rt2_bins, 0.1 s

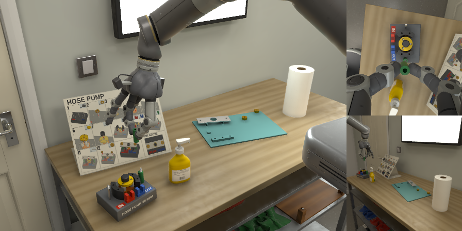R 473 461 1071, -6 26 -96, 97 25 1, 9, tips 0 -17 175, 30 94 176, 0 16 178, -30 95 176. Base. Camera -308 716 1535, 80 -38 -46, -44 -90 -1

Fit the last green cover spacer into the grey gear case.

0 124 146 121 128 128 128 255 128 128 128 128 128 128 128 128 128 128 128 128 128 128 128
